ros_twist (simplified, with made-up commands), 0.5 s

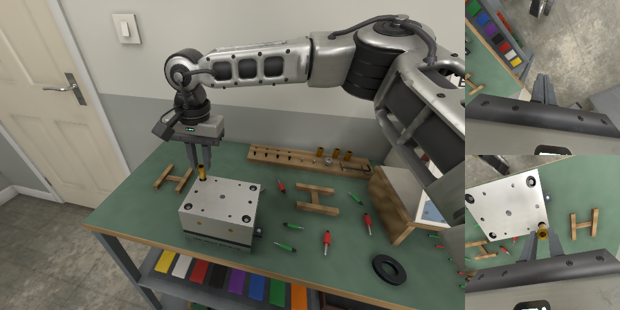R 477 -85 159, 1 -1 -100, 57 82 -1, 22. L 334 260 224, 0 0 -100, -19 98 0, 0. Base. Head -21 36. Camera 122 -31 444, 75 -28 -59, -35 -94 0

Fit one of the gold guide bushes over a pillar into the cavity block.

right_twist: {linear: {x: -0.001, y: 0.000, z: -0.015}, angular: {x: 0.04, y: 0.07, z: 0.00}}
right_gripper: {position: 0.000}
left_twist: {linear: {x: 0.000, y: 0.000, z: 0.000}, angular: {x: 0.00, y: 0.00, z: 0.00}}
left_gripper: {position: 0.005}
cmd_vel: {linear: {x: 0.000, y: 0.000}, angular: {z: 0.000}}
head: {pan: 0.00, tilt: 0.00}
